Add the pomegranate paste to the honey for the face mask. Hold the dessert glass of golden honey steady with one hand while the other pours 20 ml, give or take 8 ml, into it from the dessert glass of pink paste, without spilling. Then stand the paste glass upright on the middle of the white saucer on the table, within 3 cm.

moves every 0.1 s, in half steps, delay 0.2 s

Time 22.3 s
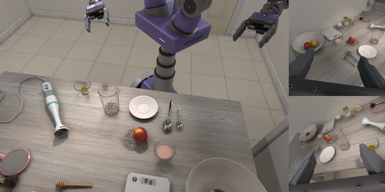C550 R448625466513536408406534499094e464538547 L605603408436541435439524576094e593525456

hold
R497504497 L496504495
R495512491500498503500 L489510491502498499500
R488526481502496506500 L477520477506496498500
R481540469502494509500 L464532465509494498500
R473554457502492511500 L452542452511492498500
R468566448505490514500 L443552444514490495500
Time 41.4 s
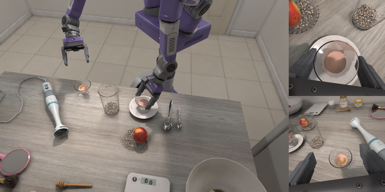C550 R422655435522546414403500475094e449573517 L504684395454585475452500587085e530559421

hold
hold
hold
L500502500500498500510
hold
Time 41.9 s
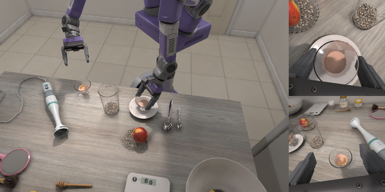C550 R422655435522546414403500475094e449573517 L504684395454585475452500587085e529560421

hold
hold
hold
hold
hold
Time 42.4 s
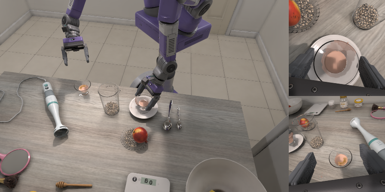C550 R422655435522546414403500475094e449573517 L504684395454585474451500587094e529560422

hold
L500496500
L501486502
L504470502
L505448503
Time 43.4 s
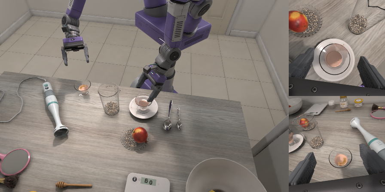C550 R422655435522546414403500475094e449574517 L506663396454585474451500587094e544541429

L504458502
L503476500
hold
hold
hold
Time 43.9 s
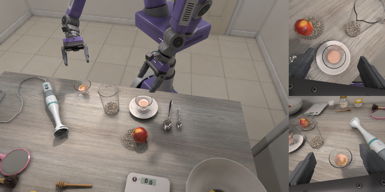C550 R422655435522546414403500475094e449573517 L508652397454585474451500587094e554534434

hold
hold
hold
hold
hold
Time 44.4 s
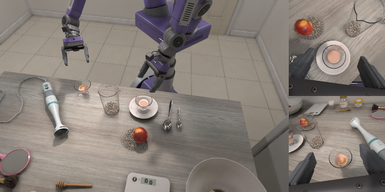C550 R422655435522546414403500475094e449573517 L508653397454585474451500587094e554534434

hold
hold
hold
hold
hold
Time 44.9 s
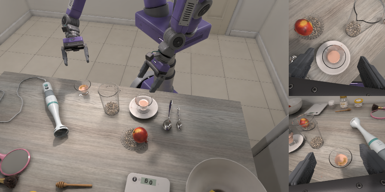C550 R422655435522546414403500475094e449573517 L508653397454585474451500587094e554534434

hold
hold
hold
hold
hold
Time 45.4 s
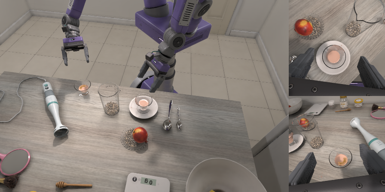C550 R422655435522546414403500475094e449573517 L508653397454585474451500587094e554534434

done
